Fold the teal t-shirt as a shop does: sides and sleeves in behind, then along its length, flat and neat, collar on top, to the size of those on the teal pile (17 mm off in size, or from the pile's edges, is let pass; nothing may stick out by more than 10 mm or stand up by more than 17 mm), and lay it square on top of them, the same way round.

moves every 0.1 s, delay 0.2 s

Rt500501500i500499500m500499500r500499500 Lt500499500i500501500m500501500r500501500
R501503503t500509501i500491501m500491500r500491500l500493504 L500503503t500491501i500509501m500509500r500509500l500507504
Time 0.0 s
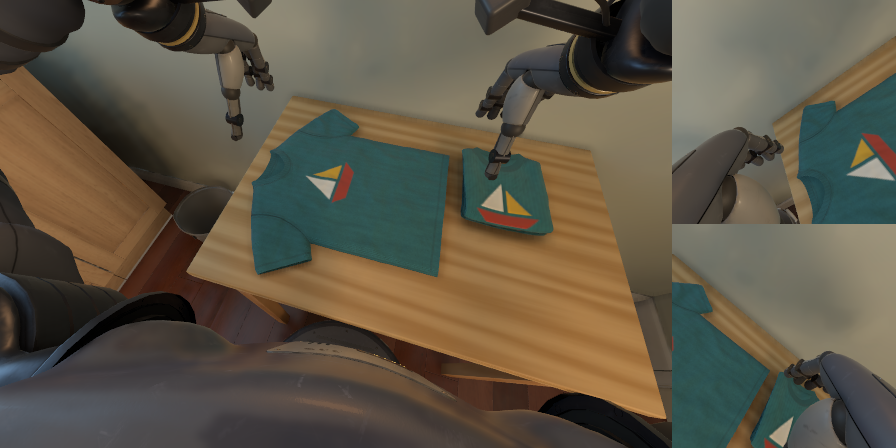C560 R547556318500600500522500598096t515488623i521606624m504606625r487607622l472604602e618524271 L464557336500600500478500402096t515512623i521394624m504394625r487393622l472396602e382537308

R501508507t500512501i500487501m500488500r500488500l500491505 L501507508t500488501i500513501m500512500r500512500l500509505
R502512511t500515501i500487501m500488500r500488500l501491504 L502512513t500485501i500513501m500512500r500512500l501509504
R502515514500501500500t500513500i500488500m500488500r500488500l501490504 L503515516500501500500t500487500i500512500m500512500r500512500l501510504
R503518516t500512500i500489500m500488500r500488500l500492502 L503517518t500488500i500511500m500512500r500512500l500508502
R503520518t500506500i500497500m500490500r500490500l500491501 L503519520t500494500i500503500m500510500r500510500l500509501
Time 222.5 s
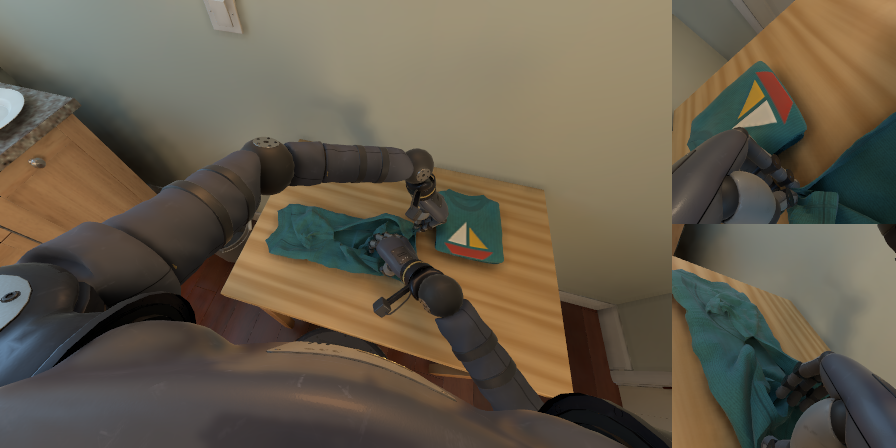C560 R523650311490597523462475589040t515519624i521574625m504574625r487575622l472577609e582621213 L554651336483598505405482525000t515457624i522448626m503454624r487453622l472451609e466577324

hold
hold
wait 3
R500500500499500500500t500505500i500495500m500495500r500495500l500494500
R500500500498501499500
R500500500497500499500t500505500i500495500m500495500r500495500l500495500
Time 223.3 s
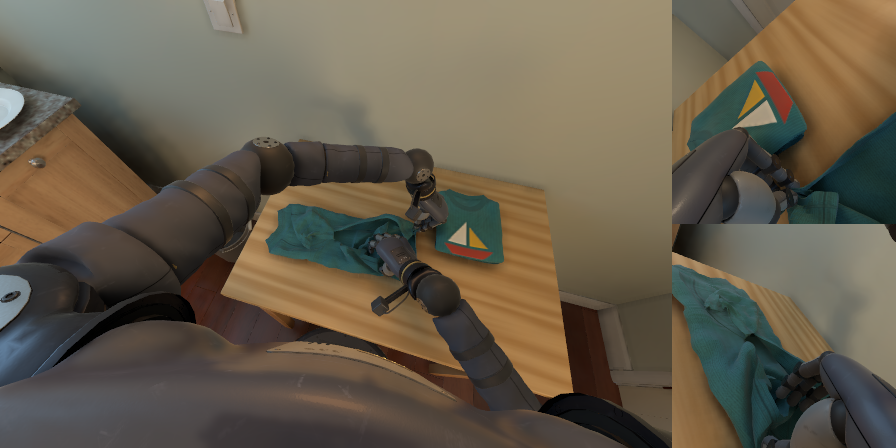C560 R523651311490597523463475589040t515519624i521574625m504574625r487575622l472577609e581621212 L554651336483598505405482525000t515457624i522448626m503454624r487453622l472451609e466577324

R500500500498500499500t500505500i500495500m500495500r500495500l500495500
R500500500498500499500t500504500i500495500m500495500r500495500l500495500
R499500500498500499500t500504500i500495500m500495500r500495500l500495500
R500500501498500499500t500505500i500495500m500495500r500495500l500495500
R500500500498500499500t500505500i500495500m500495500r500495500l500495500
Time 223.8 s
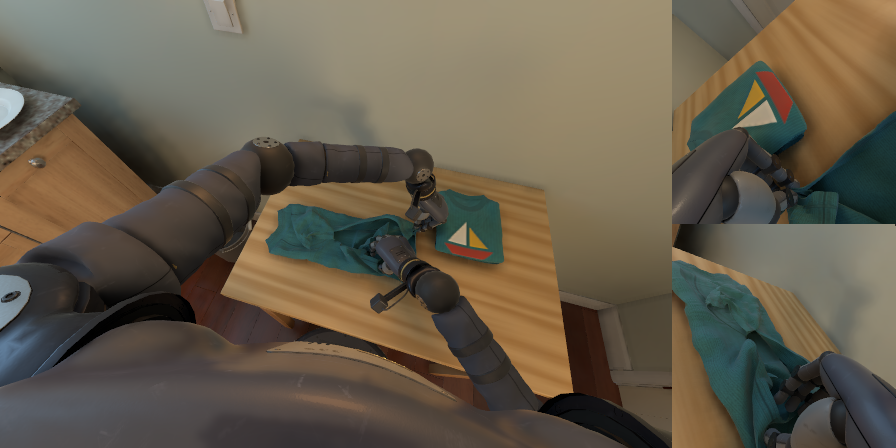C560 R523651311492598519463479591024t515527625i521566625m504566625r487567622l472568609e580622214 L554651336483598505405482525000t515457624i522448626m503454624r487453622l472451609e466577324

R500500500497500500500t500505500i500495500m500495500r500494500l500495500
R500500500497500500500t500505500i500495500m500495500r500494500l500495500
R500500500498500499500t500505500i500495500m500495500r500494500l500495500
R500500500498500499500t500505500i500495500m500495500r500494500l500495500
R500500500498500499500t500505500i500494500m500495500r500494500l500495500
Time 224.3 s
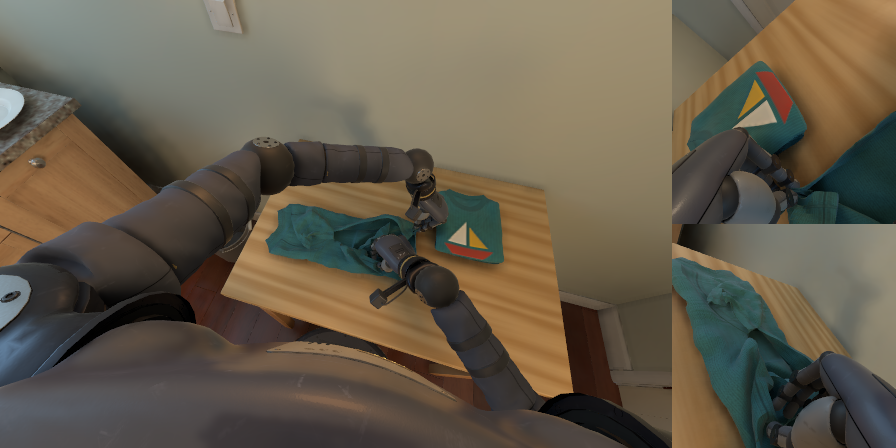C560 R524651311493599514463484591009t515534625i521558625m504558625r487558622l472560609e580622217 L554651336483598505405482525000t515457624i522448626m503454624r487453622l472451609e466577324

R500500500498500499500t500505500i500494500m500495500r500494500l500495500
R500500500498500499500t500506500i500494499m500494500r500494500l501495500
R500500500498500499500t500508499i500494498m500494500l501496500
Rt500506499i499495499m500499500
Rt502520492i498487495m501496497
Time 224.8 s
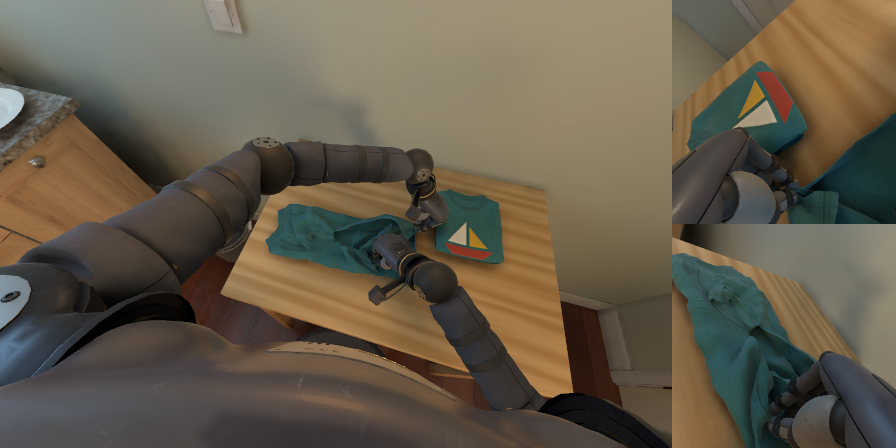C560 R524651311495599511462488592000t515539626i522552626m504550626r487549622l472552609e579623219 L554651336483598505405482525000t515457624i522448626m503454624r487453622l472451609e466577324

Rt504534483i497478490m501492495
Rt507544473i496473486m501489493
Rt507543475
hold
R500497500i496475487
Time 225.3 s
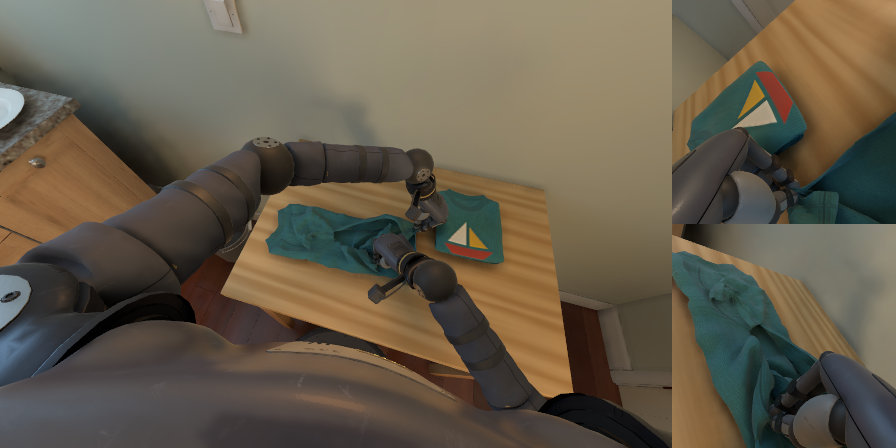C560 R524651311496599510462489592000t514543625i522551626m504547625r487547622l473549609e579623219 L554651336483598505405482525000t515457624i522448626m503454624r487453622l472451609e466577324

R501493499500499500500t507539476m501490494
R502491498501498500500
R502490497
R502490496501499501500
R502490495501498501500
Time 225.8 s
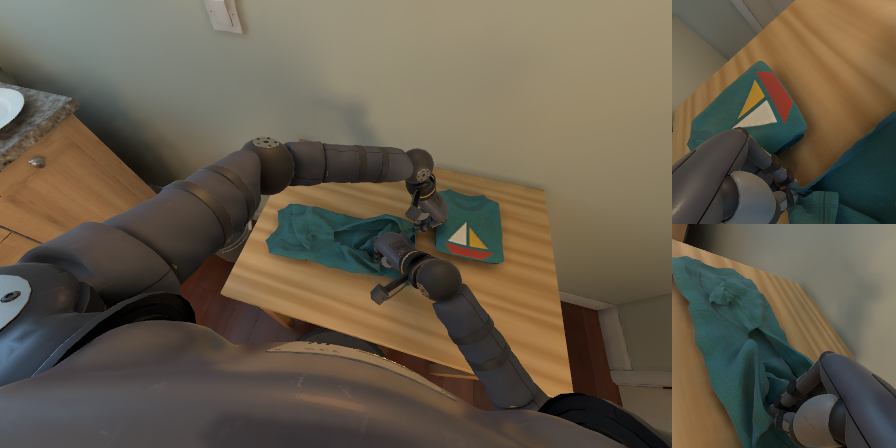C560 R524649310496599511461488591000t513545624i522550626m505548625r487547622l473549609e580622220 L554651336483598505405482525000t515457624i522448626m503454624r487453622l472451609e466577324

R502490494501498501500
R503491494501498501500
R503493492501497500500
R503494490501496500500
R503494488500496500500
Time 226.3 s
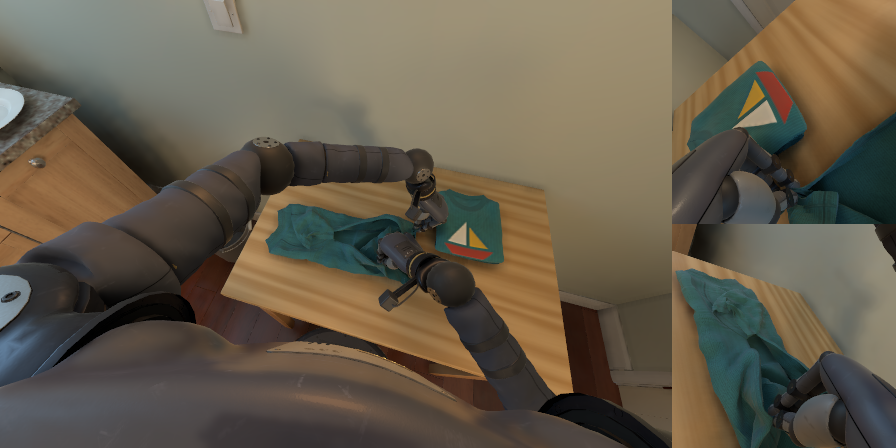C560 R525644308494599512458486590000t513545624i522550626m505548625r487547622l473549609e584621218 L554651336483598505405482525000t515457624i522448626m503454624r487453622l472451609e466577324

R504495486500495500500
R504496484500495500500
R503498484500495501500
R503500484500495501500
R502502485500494501500
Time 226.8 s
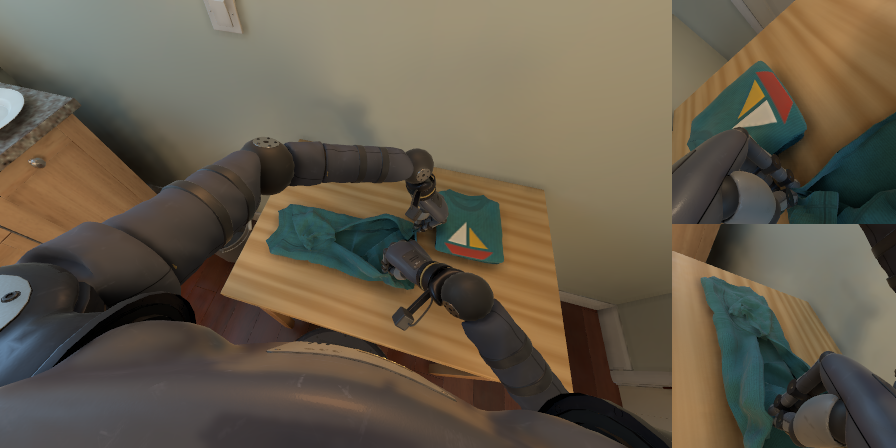C560 R527641300493599512450486585000t513545624i522550626m505548625r487547622l473549609e591617214 L554651336483598505405482525000t515457624i522448626m503454624r487453622l472451609e466577324

R501504485501494501500
R501506485501494501500
R501507486501494501500
R502507487501495501500
R501507488502496501500
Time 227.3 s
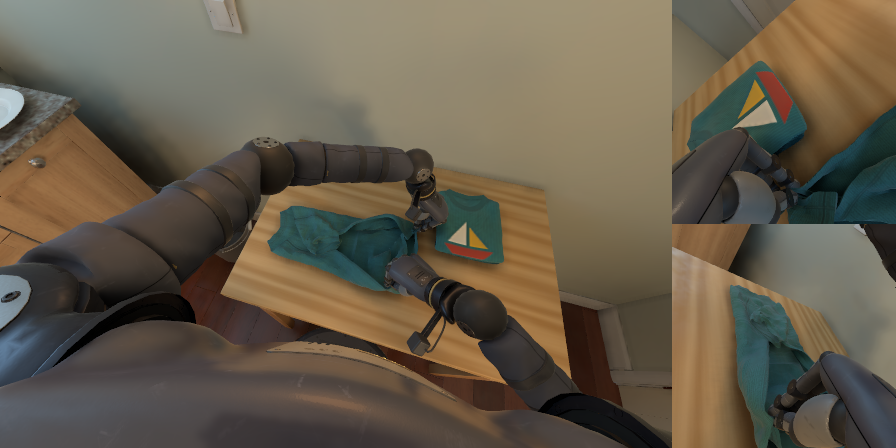C560 R528643292490599513441484579000t513545624i522550626m505548625r487546622l473549609e598611208 L554651336483598505405482525000t515457624i522448626m503454624r487453622l472451609e466577324

R501507489502496502500
R501507490502496502500
R501508491502497502500
R501508493502497502500
R501507494
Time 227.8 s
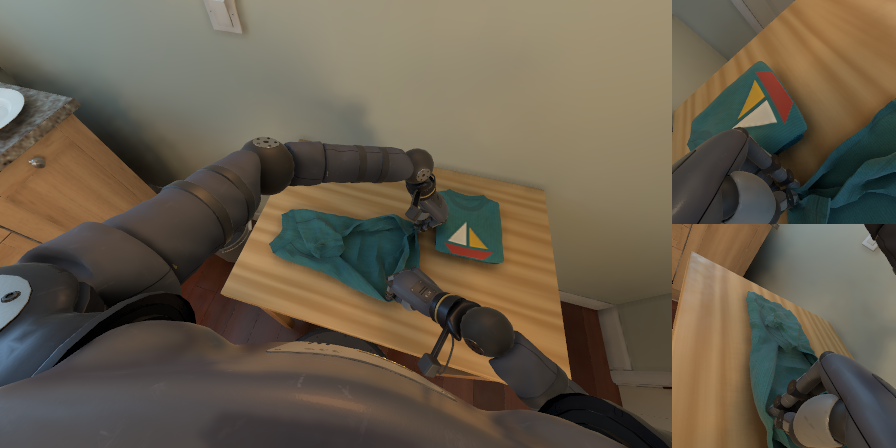C560 R529646287487598515436480574000t513545624i522550626m505548625r487546622l473549609e604604203 L554651336483598505405482525000t515457624i522448626m503454624r487453622l472451609e466577324

R500506495501498501500
R500505496502498501500
R501503497501499501500
R500501499
hold
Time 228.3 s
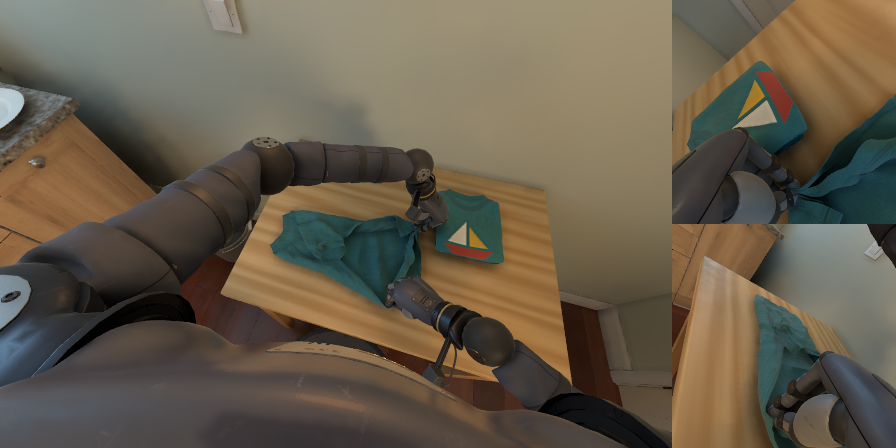C560 R529650284483597518433476571000t513545624i522550625m505548625r487546622l473549609e607601201 L554651336483598505405482525000t515457624i522448626m503454624r487453622l472451609e466577324

hold
R500500500
hold
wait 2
R500497500498501499500
R501494499497503498500
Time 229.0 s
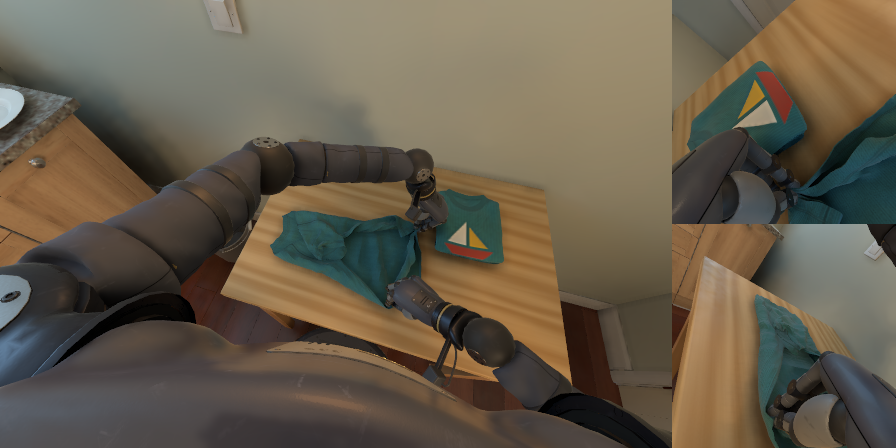C560 R529650284483597517434476571000t513545624i522550625m505548625r487546622l473549609e607601201 L554651336483598505405482525000t515457624i522448626m503454624r487453622l472451609e466577324

R501493499495505497500
R502493498494506496500
R502493499494506495500
R502493499493507495500
R502493500492508494500
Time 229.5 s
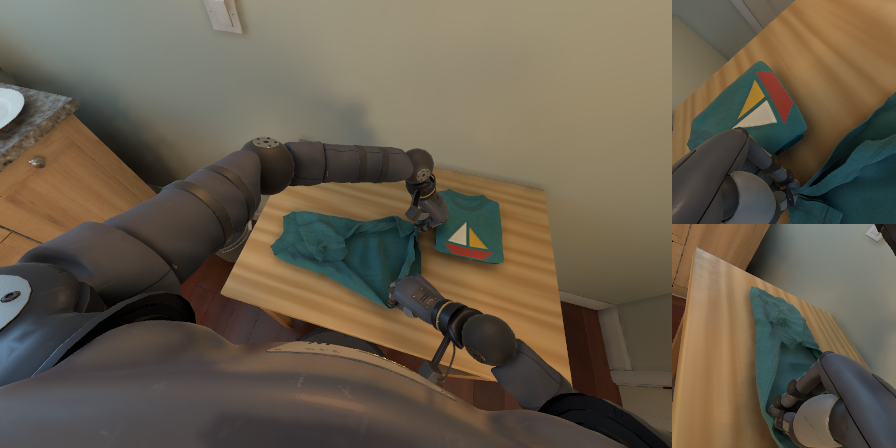C560 R530647283489599511438485577000t513545624i522550626m505548625r487546622l473549609e604603200 L554651336483598505405482525000t515457624i522448626m503454624r487453622l472451609e466577324

R501495499491508494500
R500496499491508494500
R501497500491509494500
R500499500491510494500e475518512
R499500500491510494500
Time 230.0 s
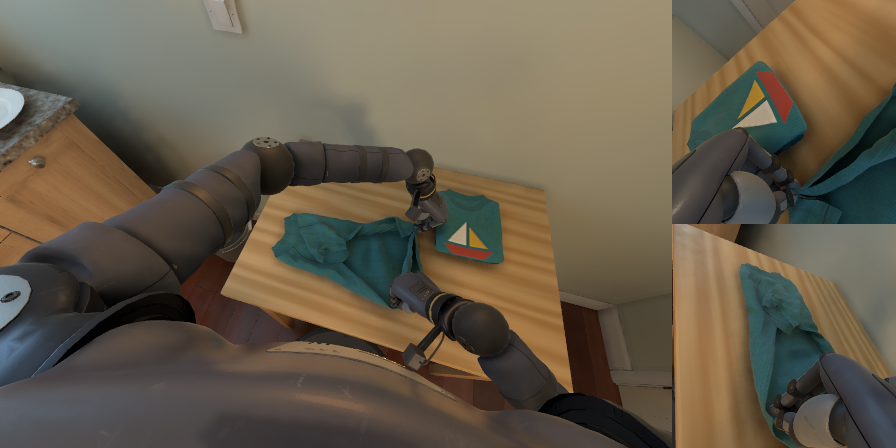C560 R531645282499600498448501586000t513546624i522550626m505548625r487546622l473549609e596611203 L554651336483598505405482525000t515457624i522448626m503454624r487453622l472451609e466577324

R499502500492510496500
R499505501493510497500
R500507501493510497500
R499508500494510498500
R499509500495509498500
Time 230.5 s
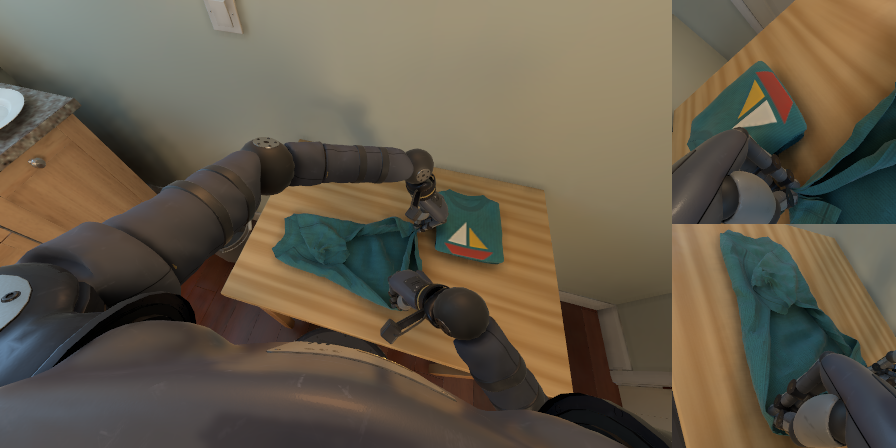C560 R531646282506598481468520592000t513546624i522550626m505548625r487546622l473549609e584619209 L554651336483598505405482525000t515457624i522448626m503454624r487453622l472451609e466577324

R498509500495508498500
R498508501496507499500
R499507501497506499500
R500504500
R500501500499501500500
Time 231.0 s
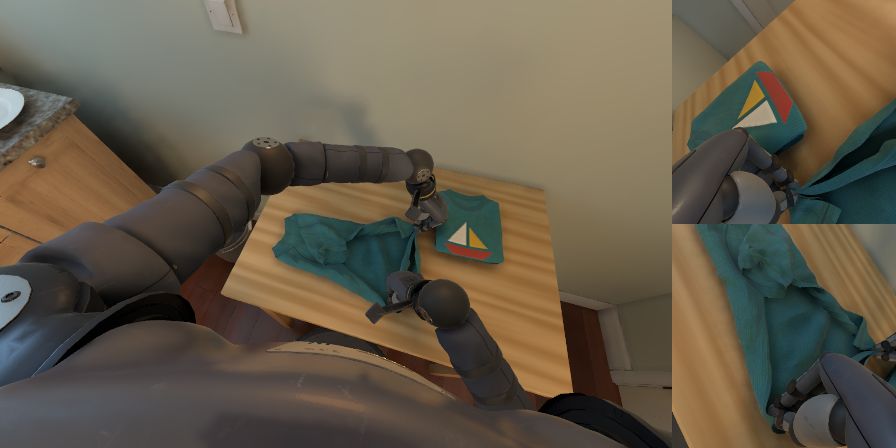C560 R531650282505596471483529594000t513546624i522550626m505548625r487546622l473549609e577622211 L554651336483598505405482525000t515457624i522448626m503454624r487453622l472451609e466577324

hold
hold
hold
R499500499501499500500
R500500499502499500500t506528484i497483492m500495496r500505500l498504501
R500500499503499500500t503502497i499504500m499510500r499513501l497515502
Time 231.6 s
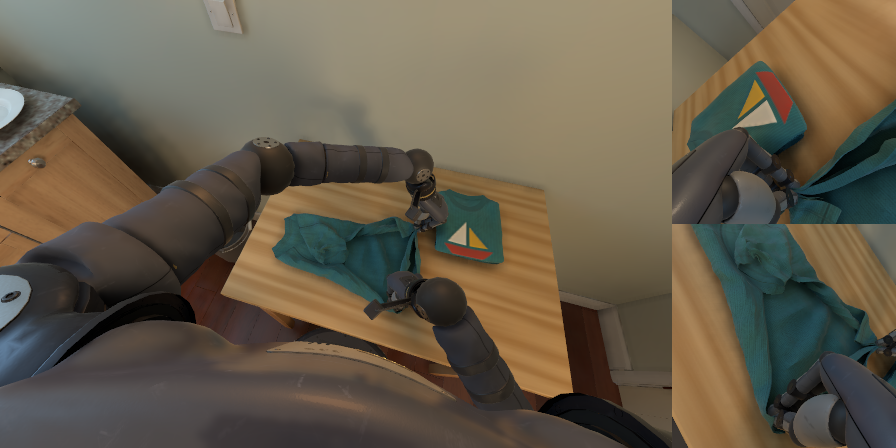C560 R531651282505595470484531594000t513546624i522550626m505548625r487546622l473549609e576623211 L554651336483598505405482525000t515457624i522448626m503454624r487453622l472451609e466577324

R500500499503498501500t502478501i499518501m500521501r499523501l499521501
R500500500503498501500t503474502i499521500m500524502r500523500l501519499
R501500500503498500500t502473501i499520498m500515500r501513499l502510499
R501499500503498500500t500488500i500509499m500506499r501506499l501507499
R501499499502498501500t500497500
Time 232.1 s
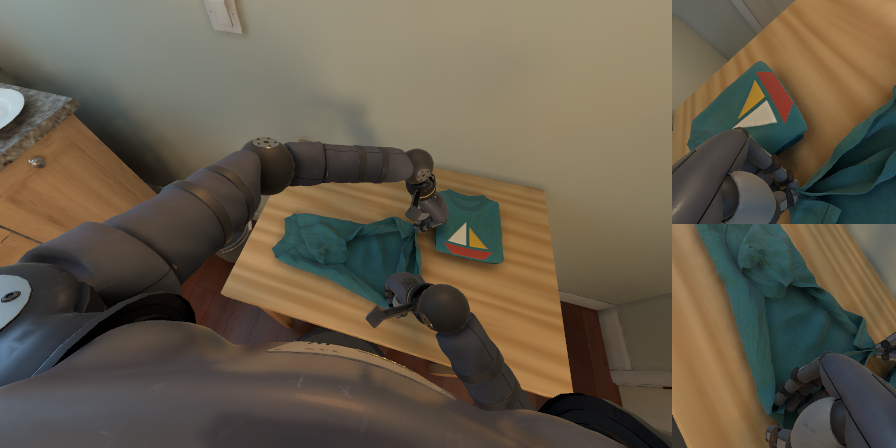C560 R531651282505597475481526595030t515526625i521569626m504572626r487571623l471572610e578622209 L554651336483598505405482525000t515457624i522448626m503454624r487453622l472451609e466577324

R501500499502499501500
R501500499503498501500i500499500
R501499499504496501500
R501498499505494501500
R502496499505493502500
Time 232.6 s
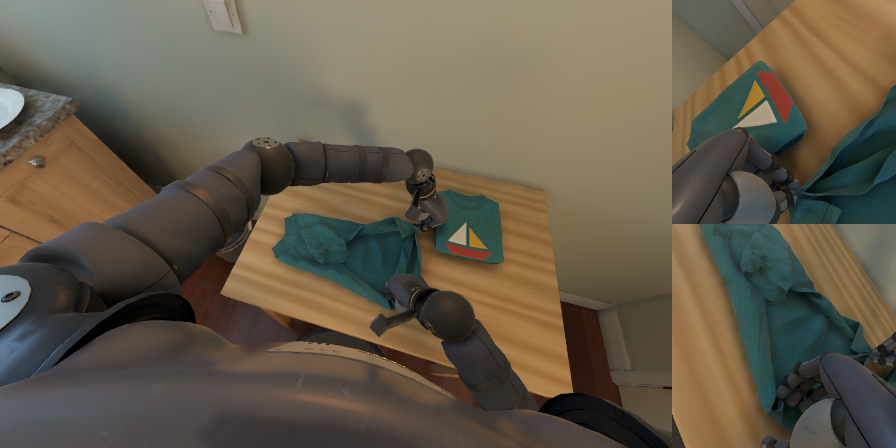C560 R531651281504598480477521595040t515519624i521575625m504574625r487574622l472577609e581620206 L554651336483598505405482525000t515457624i522448626m503454624r487453622l472451609e466577324

R503493499505492502500
R505492499506492502500
R505491499506492502500
R505491499506491502500
R505492500505491503500
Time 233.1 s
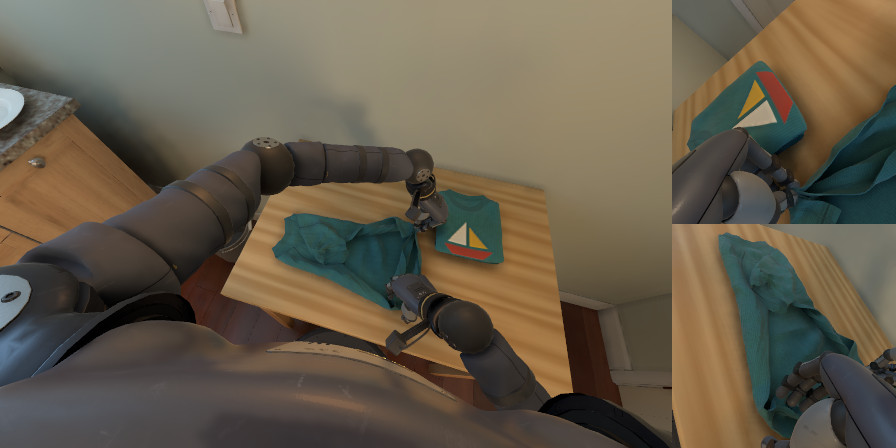C560 R533648281503599490463510593040t515519624i521574625m504574625r487574622l472577609e589615203 L554651336483598505405482525000t515457624i522448626m503454624r487453622l472451609e466577324

R506494500505492503500
R506494501506492504500
R505495501506491504500
R506495502506491504500
R506496503506491504500
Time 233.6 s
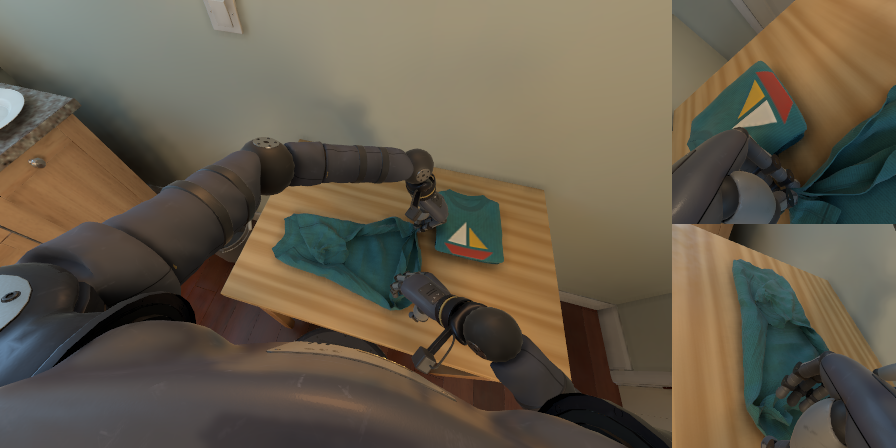C560 R535644282498600501449498586040t515519624i521574625m504574625r487574622l472577609e600607201 L554651336483598505405482525000t515457624i522448626m503454624r487453622l472451609e466577324

R506496504506491504500
R507496505506491504500
R507497505505492504500
R504498503503495503500
hold
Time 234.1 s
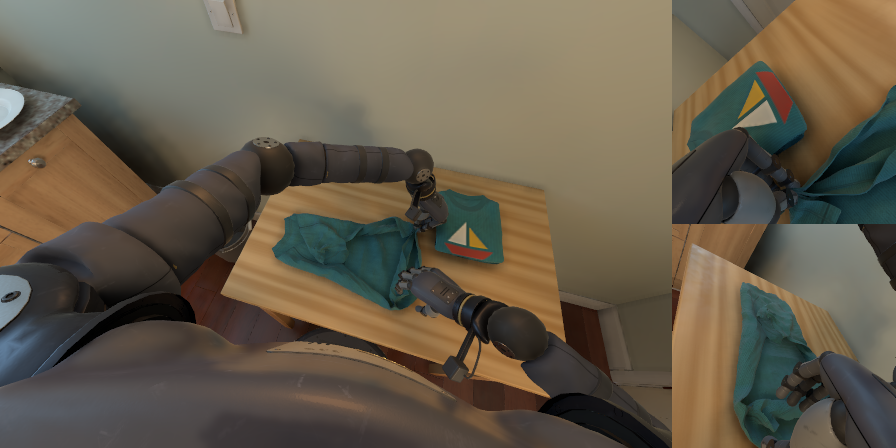C560 R539642284490599511435485575040t515519624i521574625m504574625r487574622l472577609e612596202 L554651336483598505405482525000t515457624i522448626m503454624r487453622l472451609e466577324

hold
R500501501500503499500t500504500i500496500m500496500r500495500l500497500
R500501502499505499500t500505500i500495500m500495500l500496500
R498501502498507499500t500505500i500495500m500495500r500496500l500495500
R498501503498508499500t500505499m500499500
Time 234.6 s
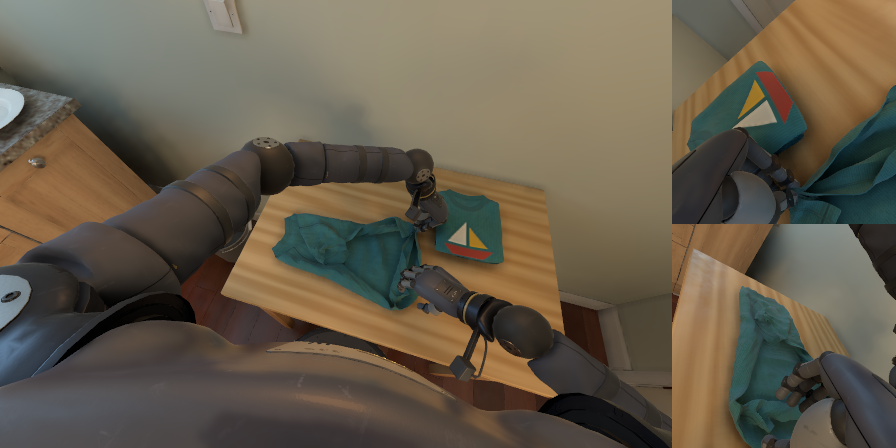C560 R539642285489599513436483575036t515521624i521572625m504572625r487572622l472575609e615593203 L554651336483598505405482525000t515457624i522448626m503454624r487453622l472451609e466577324

R498502504497509498500t501516496i499492498m500496499
R498504504497510498500t500504499i500497499m500499499
R498505504497511498500t499496501i500502500m500500501
R499507504497512498500i500504501m500501501
R498508504497512498500
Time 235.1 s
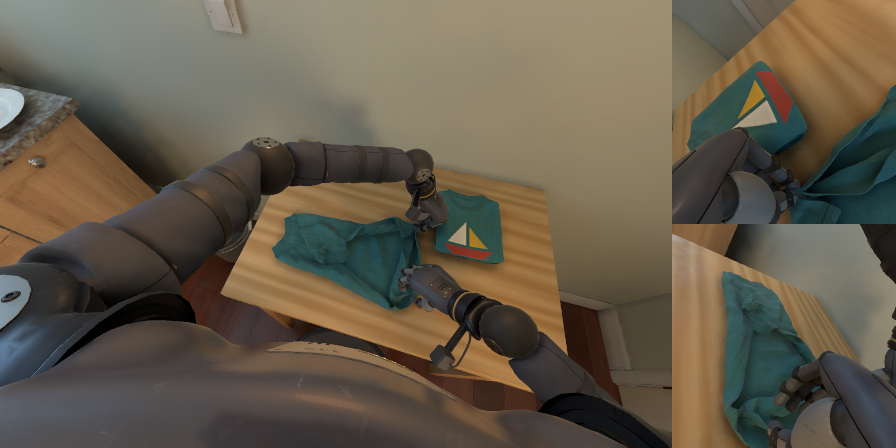C560 R538643287493599509448489585019t516532623i521565624m504567624r487569622l472571609e607601201 L554651336483598505405482525000t515457624i522448626m503454624r487453622l472451609e466577324

R498509504497512498500
R498509504497511498500
R499510503497510498500
R499512502497508498500
R499513502497506499500
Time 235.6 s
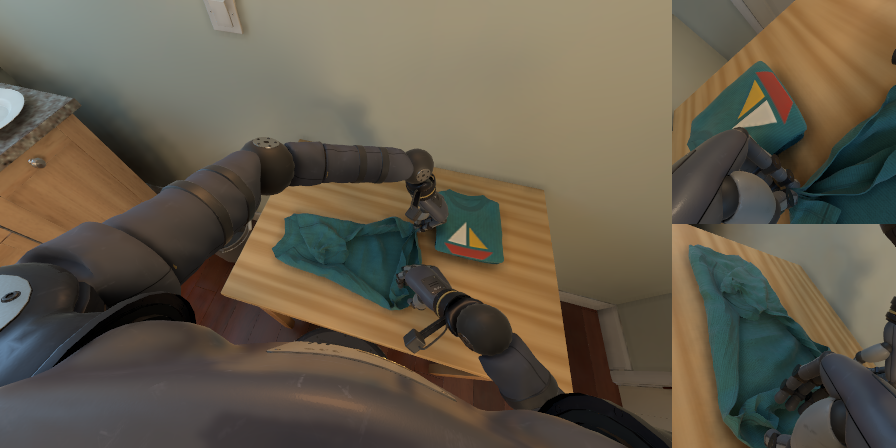C560 R538648289498600504467495594027t515526624i521568625m504568626r487569622l472571609e594611199 L554651336483598505405482525000t515457624i522448626m503454624r487453622l472451609e466577324

R499513502498505500500
R499511502499504500500
R499507500499502499500
hold
R500500500
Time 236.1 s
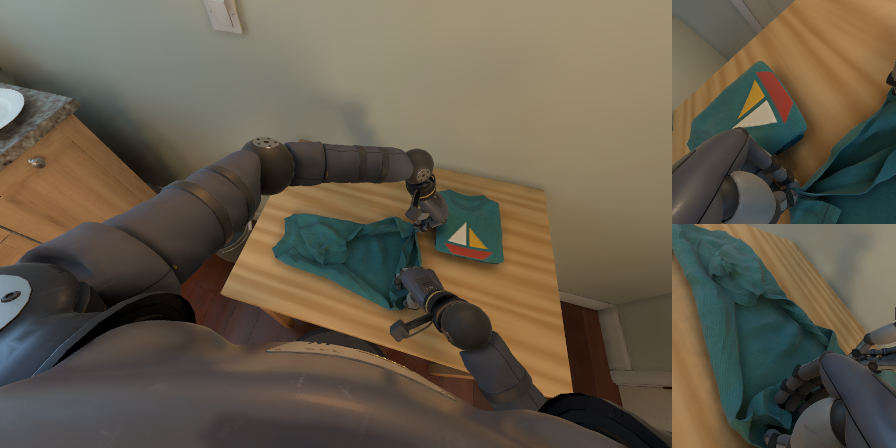C560 R538654290499600500477499597027t515526624i521568625m504568625r487569622l472571609e586615198 L554651336483598505405482525000t515457624i522448626m503454624r487453622l472451609e466577324

hold
Rt500502500i500498500m500497500r500497500l500497500
R500501500t500505500i500496500m500495500r500494500l500494500
Ri500496500m500495500
R500501500t500504500i500496500m500494500r500494500l501494500
Rt500503500i500496500m500494500r500494500l501494500
Rt500503500i500496500m500494499r500494500l500494500
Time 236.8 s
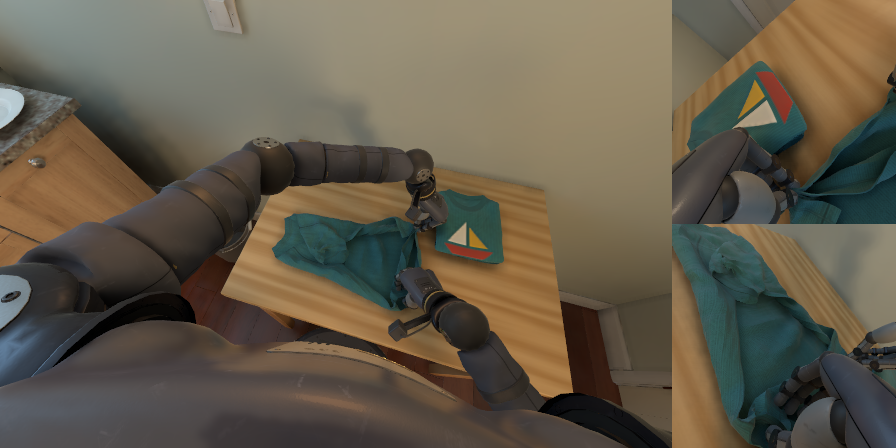C560 R538655290500600500477500597019t515530624i521564625m504563626r487564622l472565609e585615198 L554651336483598505405482525000t515457624i522448626m503454624r487453622l472451609e466577324

Rt500504500i500495500m500494499r500494500l500494500
Rt500504500i500495500m500495500r500494500l500494500
Rt500504500i500495500m500496500r500494500l500494500
Rt500504500i500495500m500495500r500494500l500494500
Rt500505500i500495500m500495500r500494499l500494500
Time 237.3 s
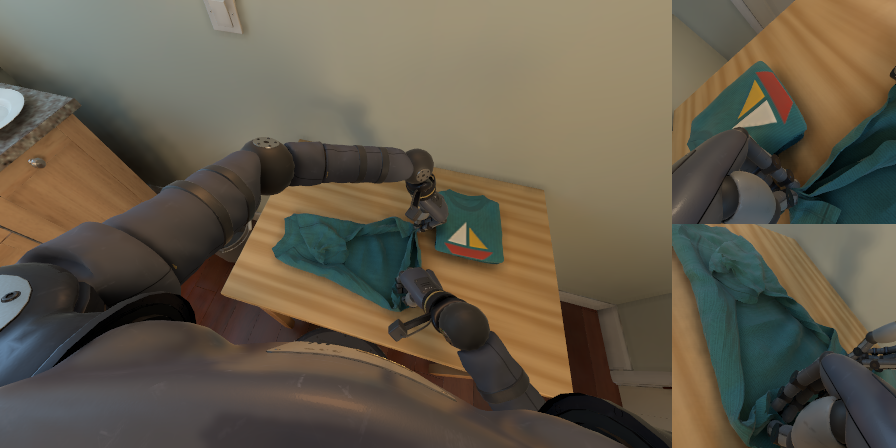C560 R538655290500600500477500597006t515535624i521557625m504554625r487554622l472555610e585615198 L554651336483598505405482525000t515457624i522448626m503454624r487453622l472451609e466577324

Rt500505500i500494500m500495500
Rt500506500i500494499m500495500
Rt500508499i500493498
Rt502517495i499491497m501494497
Rt504533486i498482493m501489494
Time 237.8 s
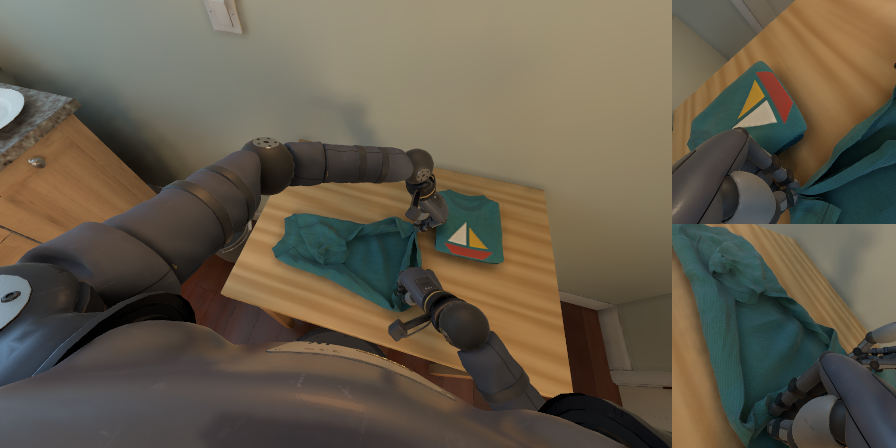C560 R538655290500600500477500597000t515536626i521552626m503550627r487547621l472549610e585615198 L554651336483598505405482525000t515457624i522448626m503454624r487453622l472451609e466577324

Rt506545474i497474487m502485491
Rt506545474
hold
hold
R501498499500499500500
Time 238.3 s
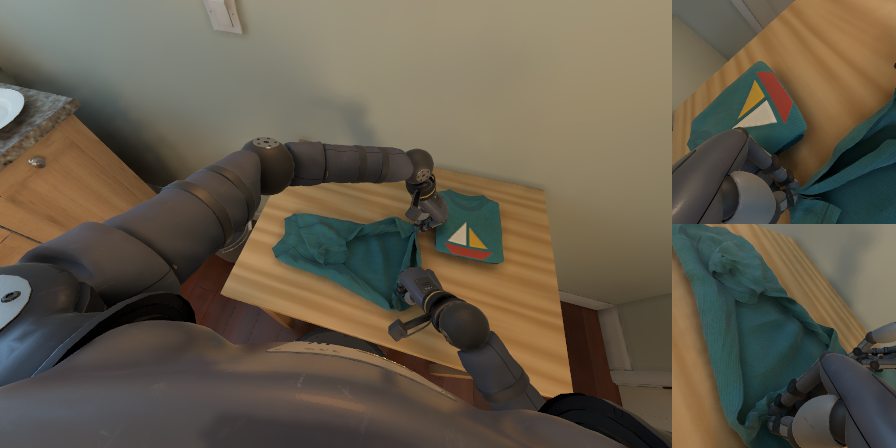C560 R538655290500600500477500597000t516539625i522552626m503546625r487547621l472549610e585615198 L554651336483598505405482525000t515457624i522448626m503454624r487453622l472451609e466577324

R501495499500498500500
R502493498500498500500
R503492497500497500500
R504491496500497500500
R505491496500496500500
R505491495500495500500
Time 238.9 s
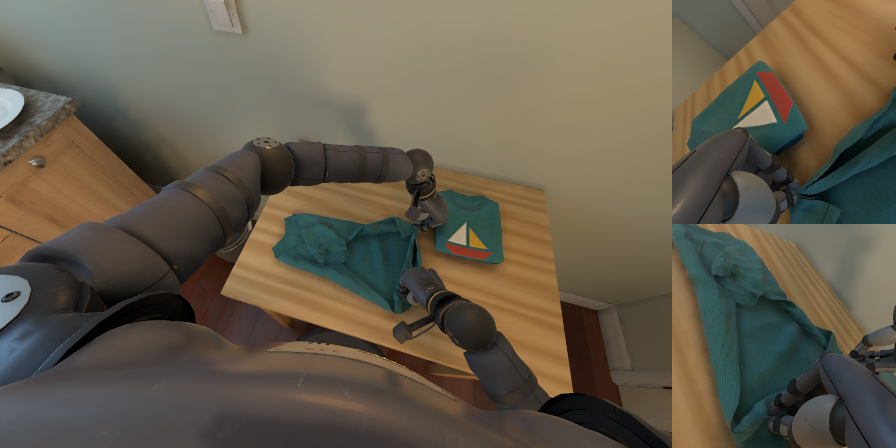C560 R538652289500600500474500597000t516540625i522552626m503546625r487547621l472549610e588614198 L554651336483598505405482525000t515457624i522448626m503454624r487453622l472451609e466577324

R505492495500495500500
R505493495500495500500
R505494495500496500500
R504495495500497501500
R504496496500497500500
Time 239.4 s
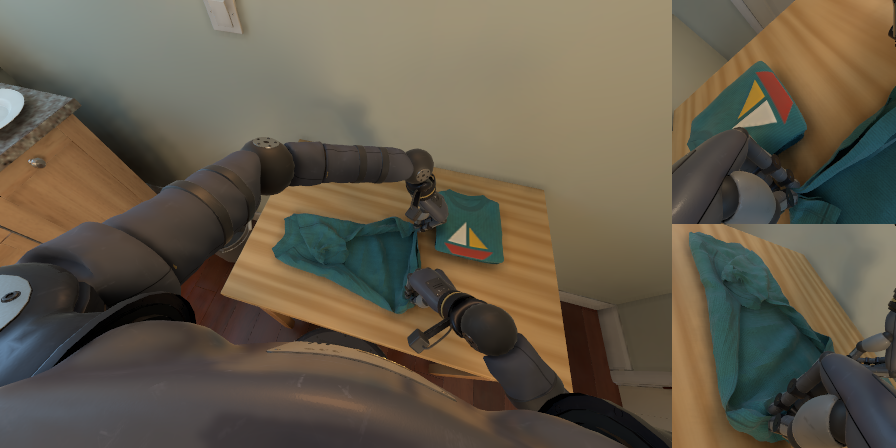C560 R541648286500600500466500594000t515540625i522553626m503546625r487547621l472549610e596609198 L554651336483598505405482525000t515457624i522448626m503454624r487453622l472451609e466577324

hold
hold
hold
hold
hold
hold
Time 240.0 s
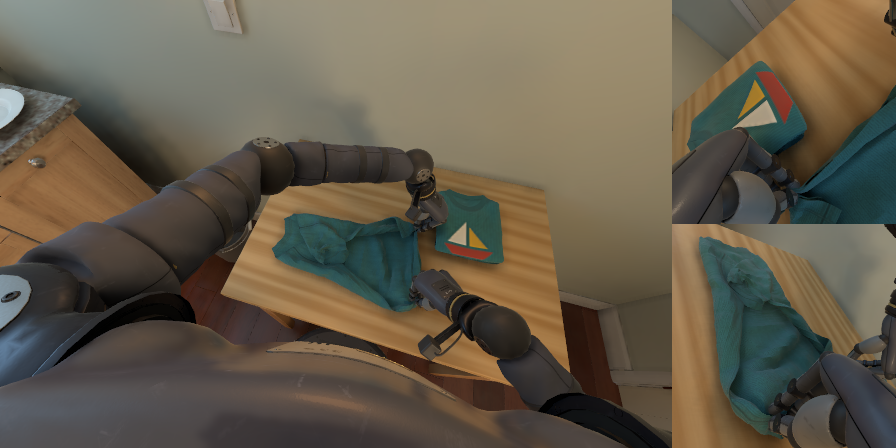C560 R543646285500600500462500593000t515540625i522553626m503546625r487547621l472549610e599606198 L554651336483598505405482525000t515457624i522448626m503454624r487453622l472451609e466577324

R501500498499500500500
R502501497498500500500 L501501499499500499500
R502502495
R503502495498500499500 L501501499500500499500
R503503494498500499500 L501501499500500499500
R502504494497500499500 L501502499500500499500
R502504494497500499500 L501502499500500498500
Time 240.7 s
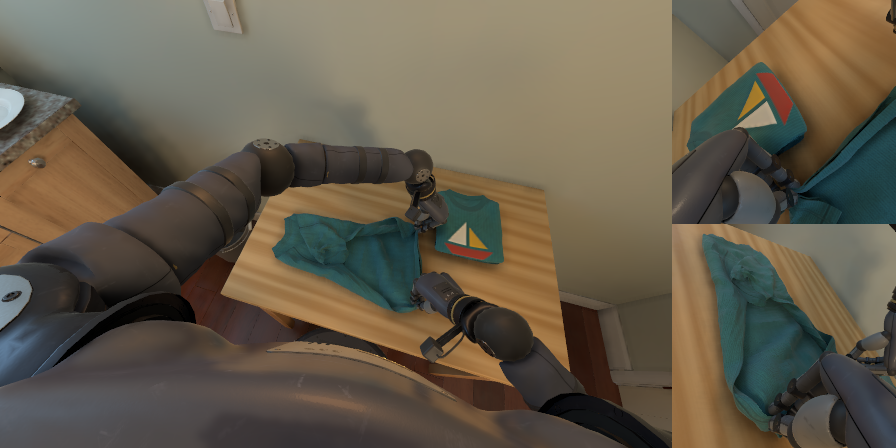C560 R544647283500600498462502593000t516540625i522553626m503546625r487547621l472549610e600605197 L554652336484599504404484525000t515457624i522448626m503454624r487453622l472451609e466578323

R502504494497500499500 L501502499
R501505494498501499500 L501501499500500499500
R500506493498502499500 L501501498499500498500
R500506494 L501501498
R500506495499502500500 L501502499500500499500
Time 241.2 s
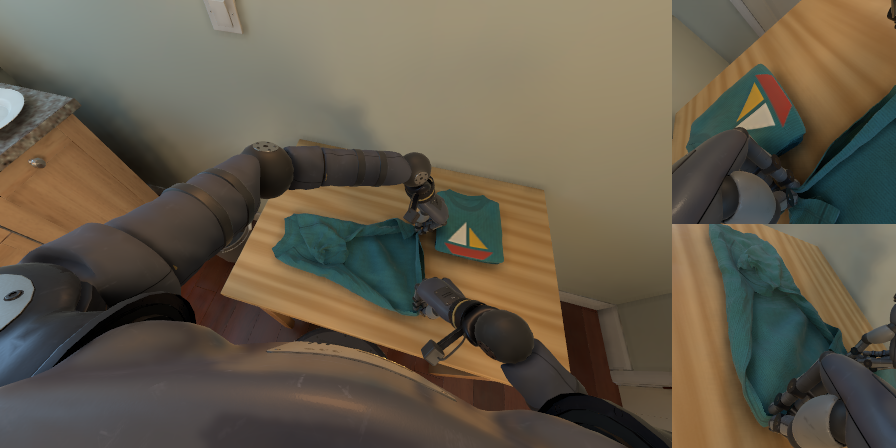C560 R545649280502600493463507593000t515540625i522553626m503546625r487547621l472549610e601604196 L555653335487599504404486525000t515457624i522448626m503454624r487453622l472451609e465579323

R500506495499502499500 L501502500500500499500
R500505495499502499500 L500502500500500499500
R499505496499501500500 L500501500500500499500
R499504498499501500500 L500501500500500499500
hold
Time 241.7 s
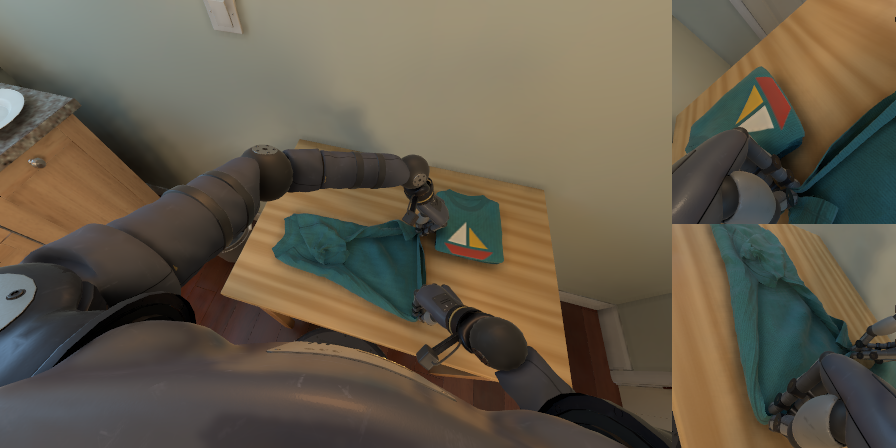C560 R545652277503600491466509594000t515541625i522553627m503546625r487547621l472549610e599604194 L555654334489599503404489525000t515457624i522448626m503454624r487453622l472451609e465581323

R500501499 L500500501
hold
hold
R500497500501499501500
R501494501503498501500
R502493502504497502500
